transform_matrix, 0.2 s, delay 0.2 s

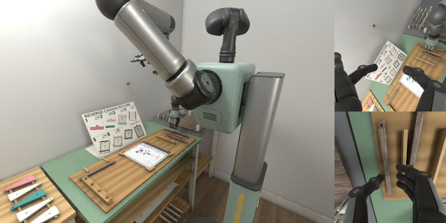R 495 -282 79, -1 0 -100, -2 100 0, 27, tips 0 -23 145, 23 21 147, 0 21 147, -23 21 147. L 498 12 546, 68 -35 -65, -73 -45 -52, 53, tips 0 36 132, 23 -103 129, 0 -34 134, -23 -102 129. Base. Camera -177 715 611, 57 -76 -32, -79 -61 2
right matrix: -1.000 -0.024 -0.014 0.495 -0.024 1.000 -0.004 -0.282 0.014 -0.003 -1.000 0.079; gripper: 0.027; thumb: 0.000 -0.023 0.145; index: 0.023 0.021 0.147; middle: 0.000 0.021 0.147; ring: -0.023 0.021 0.147
left matrix: 0.112 -0.728 0.676 0.498 -0.823 -0.450 -0.348 0.012 0.557 -0.517 -0.649 0.546; gripper: 0.053; thumb: 0.000 0.036 0.132; index: 0.023 -0.103 0.129; middle: 0.000 -0.034 0.134; ring: -0.023 -0.102 0.129
base: 0.000 0.000 0.000

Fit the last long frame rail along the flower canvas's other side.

right matrix: -1.000 -0.024 -0.013 0.496 -0.024 1.000 -0.007 -0.293 0.013 -0.006 -1.000 0.079; index: 0.023 0.022 0.146; middle: 0.000 0.022 0.146
left matrix: 0.113 -0.728 0.677 0.498 -0.822 -0.451 -0.348 0.012 0.558 -0.517 -0.649 0.547; index: 0.023 -0.102 0.130; middle: 0.000 -0.035 0.134
